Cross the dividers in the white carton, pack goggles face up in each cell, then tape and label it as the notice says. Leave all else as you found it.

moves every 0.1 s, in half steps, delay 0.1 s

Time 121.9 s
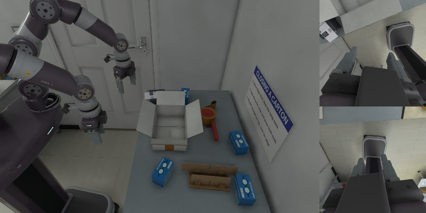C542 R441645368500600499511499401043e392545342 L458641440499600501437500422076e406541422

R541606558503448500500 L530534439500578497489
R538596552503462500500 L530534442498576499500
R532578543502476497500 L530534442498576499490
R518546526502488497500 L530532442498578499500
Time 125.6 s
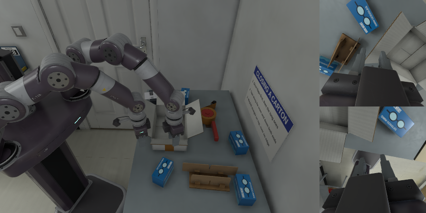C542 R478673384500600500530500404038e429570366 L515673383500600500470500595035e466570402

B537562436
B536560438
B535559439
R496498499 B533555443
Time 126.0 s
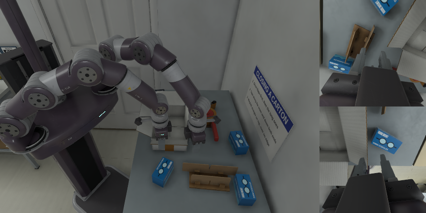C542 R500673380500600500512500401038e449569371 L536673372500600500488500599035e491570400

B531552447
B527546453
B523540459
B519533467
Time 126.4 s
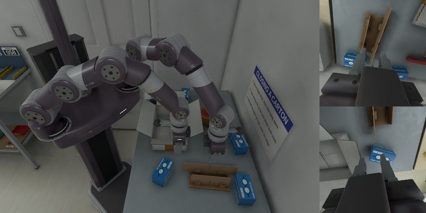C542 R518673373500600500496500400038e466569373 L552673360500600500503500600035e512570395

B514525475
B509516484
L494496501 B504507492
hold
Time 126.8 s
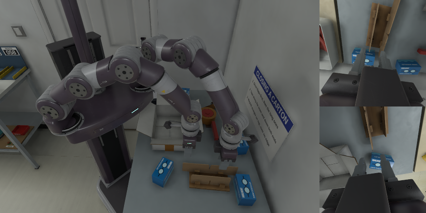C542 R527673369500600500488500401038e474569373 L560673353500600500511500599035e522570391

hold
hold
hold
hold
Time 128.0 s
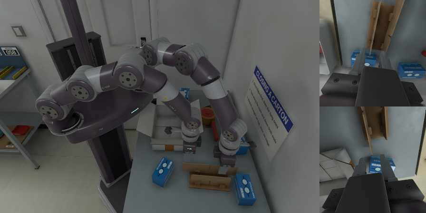C542 R527682368500600500488500401038e478576372 L560682353500600500511500599035e525577389

R495576496 L498574499
R497568498 L497564500
R497556500 L497554500
R498544509 L499548502
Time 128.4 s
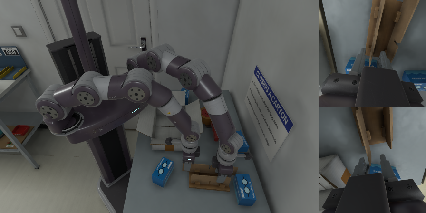C542 R527698367500600500488500401038e482589371 L560698352500600500511500599035e527589386

R499532517 L497544500
R500516513 L497528500
R498504506
hold
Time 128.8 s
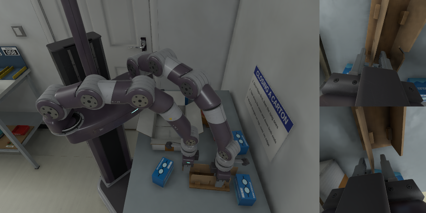C542 R527706370500600500488500401038e483595373 L560707353500600500511500599035e528597385

R497498500500500500463 L497496500500500500465
hold
hold
hold
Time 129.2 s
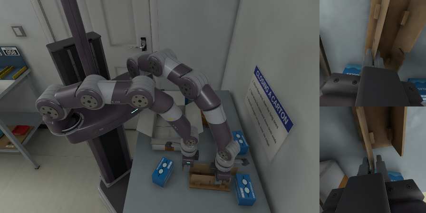C542 R527706370500600500488500401007e483595373 L560707352500600500511500599006e528597385

hold
R497494500 L497494500
R497488500 L497488500
R497474500 L497474500
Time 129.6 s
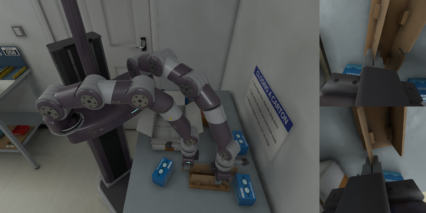C542 R527705370500600500488500401007e483595373 L560707353500600500511500599006e528597385

R497462500 L497462500
R497454500 L496454502
R499458502 L497456500
R497472500 L497472500
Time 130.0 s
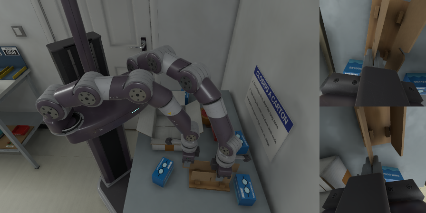C542 R528698370500600500488500401007e482589373 L560699353500600500511500599006e528591386

hold
hold
hold
hold
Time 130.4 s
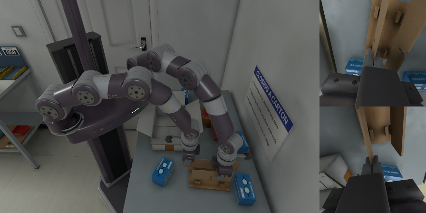C542 R527696370500600500488500401007e481586373 L560697353500600500511500599006e527588386

hold
R498498503
hold
hold
hold
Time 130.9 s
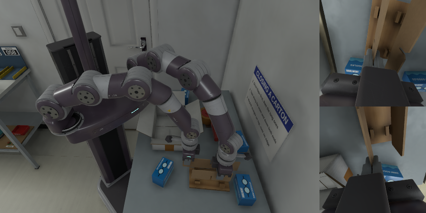C542 R527696370500600500488500401007e481587373 L560697353500600500511500599006e527588386

R497466500 L497460500
R497430500498496499500 L497422500
R489398501498484499500 L496388499
R479388504500470500500 L494378501
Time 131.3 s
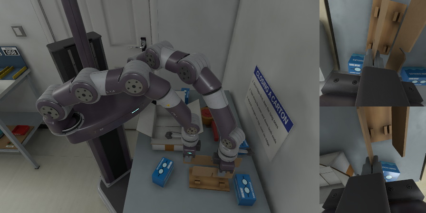C542 R527687370501600500490500400007e480581373 L560687353500600500511500599006e526582387

R465396506500452503500 L496386499
R452412506500436503500 L498404499
R445430505499428502500 L498442499
R442444506499428502500 L497476500
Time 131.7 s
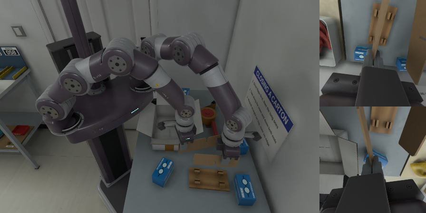C542 R520667371501600500527500404007e471564374 L560666352500600500511500599006e521568392

R441456507500428503500 L497496500
R438464508500426503500
R438474508500426503500
R438486508500428500500
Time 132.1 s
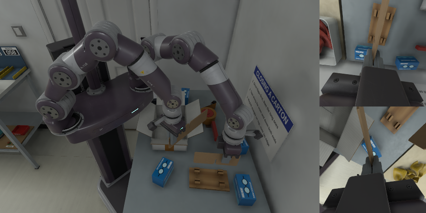C542 R508659373501600500571499430007e461552375 L560665352500600500511500599006e521567392

R447504507500436500500
R461518505499446502500
R478516503500468503500
R492506501
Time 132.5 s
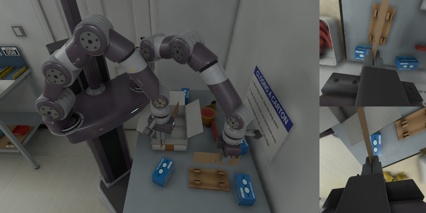C542 R499660374500600499594499466007e456548376 L560665352500600500511500599006e521567392

hold
hold
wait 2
B499501505
B495505518
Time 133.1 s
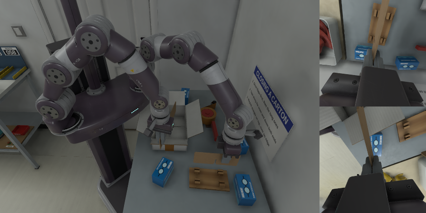C542 R499661374500600500595500468007e456548376 L560665352500600500511500599006e521566392

B490511536
B486515552
B483518562
B483518564
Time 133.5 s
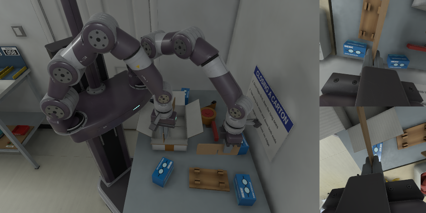C542 R503661384500600500597500476007e461548383 L566665369500600500502500600006e524566406

B485517558
B488512544
B493507525
hold
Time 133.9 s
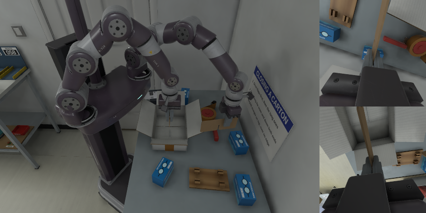C542 R509660407500600499600500492007e467548398 L574665402500600499486501599006e526566430

L496498495501502498500
hold
L499498502500500500500
hold
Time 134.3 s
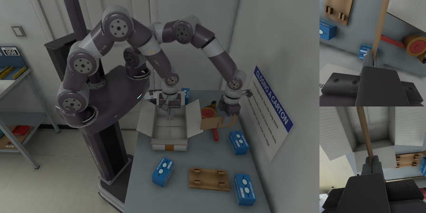C542 R509661408500600500600500494007e468548399 L574665404500600500485500599006e525567432

hold
hold
hold
R497532500
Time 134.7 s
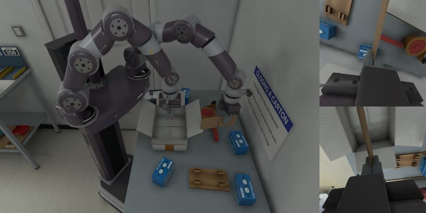C542 R509661409500600500600500494007e468548399 L574665404500600500485500599006e526566432

R496568502
R496586502
R496578502501500498500
R496550502
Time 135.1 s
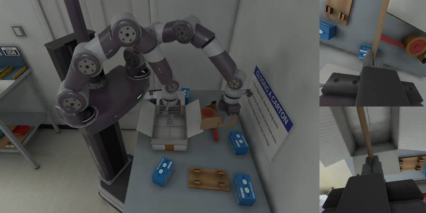C542 R509672409499600500600501494007e474555401 L574665404500600500485500599006e526566432

hold
hold
hold
R498518496
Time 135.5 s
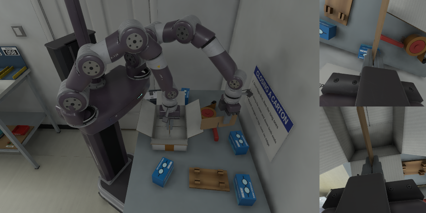C542 R509678409500600500600500494007e477560402 L574665404500600500485500599006e525566432

R499538494
R498550496
R497552498 L496494502
R496558499 L484472508500502500500
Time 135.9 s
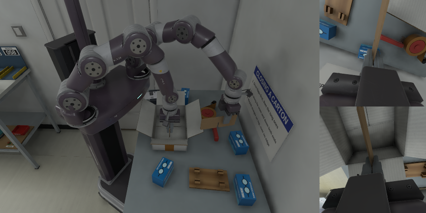C542 R509685408500600500600500494007e480565402 L574665404500600500485500599006e526566432

R497564500 L466452517500504500500
R496566502 L439454533500508500500
R494562501 L412472548502510501500
R496550499 L400492554502510501500
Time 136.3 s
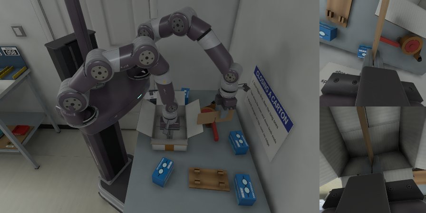C542 R509699408500600500600500494007e486576403 L568659408501600500488500599006e520558436

R498534499 L399508555502510501500
R498518499 L400520557502510501500
L400530557502510501500
L401538555502510501500
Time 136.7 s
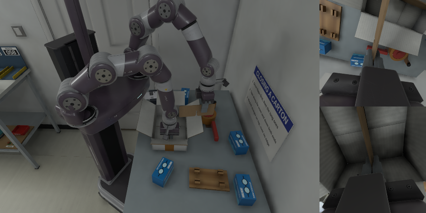C542 R509707408500600500600500494007e489583404 L548660419501600500495500600006e509549442

L405544553502510501500
L409552551500510500500
L418558547500508500500
L437562535500506500500
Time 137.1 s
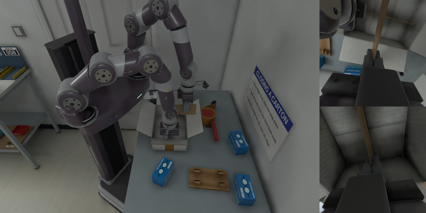C542 R509707408500600500600500494007e489583404 L528669430501600500503500600006e504548444

L457558522502506501500
L479536511
L491512505500500500500
hold
